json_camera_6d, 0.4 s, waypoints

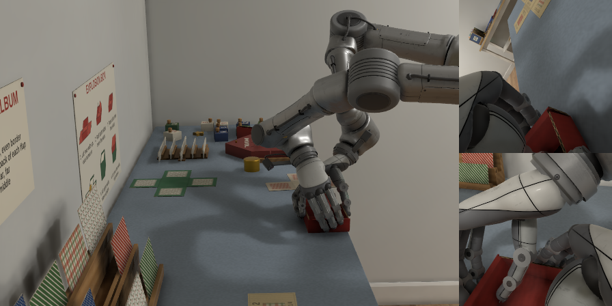R 225 138 1626, 2 95 -33, -100 3 2, 90, tips 10 -3 134, 25 103 136, 7 104 135, -11 105 131. L 224 160 1571, 42 89 17, -2 -18 98, 19, tips 16 -32 134, 24 -67 135, 6 -68 135, -12 -68 133. Base. Camera 591, -3 -97 -26
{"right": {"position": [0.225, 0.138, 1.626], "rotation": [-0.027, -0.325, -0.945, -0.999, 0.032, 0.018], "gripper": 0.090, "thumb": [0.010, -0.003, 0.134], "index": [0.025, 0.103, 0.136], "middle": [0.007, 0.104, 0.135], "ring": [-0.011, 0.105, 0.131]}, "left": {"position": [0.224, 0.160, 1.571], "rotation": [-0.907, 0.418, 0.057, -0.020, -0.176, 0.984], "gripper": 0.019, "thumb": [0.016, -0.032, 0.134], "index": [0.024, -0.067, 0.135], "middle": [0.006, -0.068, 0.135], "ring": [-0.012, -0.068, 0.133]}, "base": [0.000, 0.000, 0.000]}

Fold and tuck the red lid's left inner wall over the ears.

{"right": {"position": [0.225, 0.138, 1.626], "rotation": [-0.027, -0.325, -0.945, -0.999, 0.031, 0.018], "gripper": 0.076, "thumb": [0.007, 0.006, 0.134], "index": [0.025, 0.096, 0.137], "middle": [0.007, 0.103, 0.136], "ring": [-0.011, 0.105, 0.131]}, "left": {"position": [0.225, 0.161, 1.568], "rotation": [-0.907, 0.414, 0.075, -0.020, -0.222, 0.975], "gripper": 0.001, "thumb": [0.020, -0.071, 0.117], "index": [0.022, -0.045, 0.126], "middle": [0.006, -0.055, 0.130], "ring": [-0.011, -0.060, 0.129]}, "base": [0.000, 0.000, 0.000]}
